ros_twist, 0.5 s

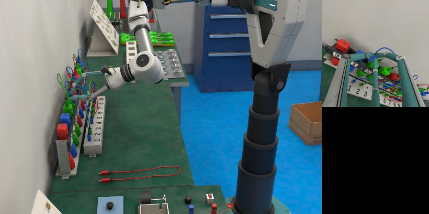R 720 -203 236, 80 -44 -41, -40 -90 17, 6, tips 0 -14 199, 5 3 197, -7 4 198. Base. Camera 1041 1111 863, -41 -79 -45, -89 46 0

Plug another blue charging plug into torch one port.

twist: {linear: {x: 0.049, y: 0.010, z: -0.014}, angular: {x: -0.03, y: -0.03, z: -0.01}}
gripper: {position: 0.007}
thumb: {thumb_x: 0.000, thumb_y: -0.007, thumb_z: 0.003}
index: {index_x: 0.008, index_y: 0.006, index_z: 0.005}
middle: {middle_x: -0.007, middle_y: 0.006, middle_z: 0.004}
cmd_vel: {linear: {x: 0.000, y: 0.000}, angular: {z: 0.000}}
